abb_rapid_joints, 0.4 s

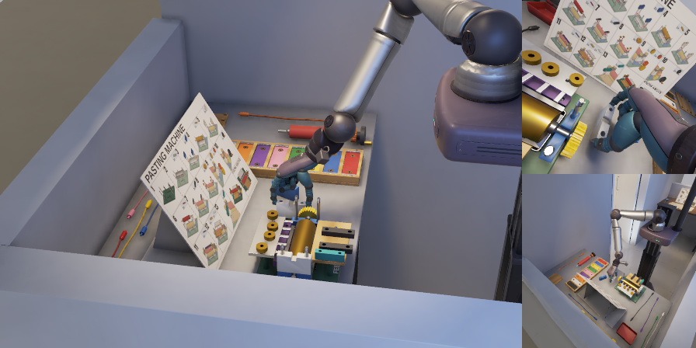R joints 61 94 36 100 -2 -25 -63, 482 -99 59, 0 12 -99, 100 0 0, 48, tips 15 3 124, 15 88 126, 6 45 63, -10 43 56, -22 42 51. Torso joints 968. Base. Camera 208 1442 1156, 19 -82 -54, -98 -20 -3
MoveAbsJ [61.1,94.1,35.8,99.6,-1.9,-24.6,-63.3], vmax, fine, tool0;
g_MoveTo 48.0;
Set_thumb [15.0,3.3,124.5];
Set_index [14.7,88.1,125.5];
Set_middle [6.3,44.7,62.9];
Set_ring [-10.4,43.2,55.6];
Set_little [-21.9,41.6,50.9];
Set_torso [967.8];
Set_base [0.0,0.0,0.0];

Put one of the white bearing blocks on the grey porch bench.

MoveAbsJ [61.1,96.9,35.5,97.2,-3.8,-24.6,-63.1], vmax, fine, tool0;
g_MoveTo 33.0;
Set_thumb [16.0,28.5,122.5];
Set_index [16.7,63.2,123.4];
Set_middle [6.3,44.4,62.7];
Set_ring [-10.6,43.5,55.4];
Set_little [-21.5,41.4,51.3];
Set_base [-0.1,0.1,0.0];
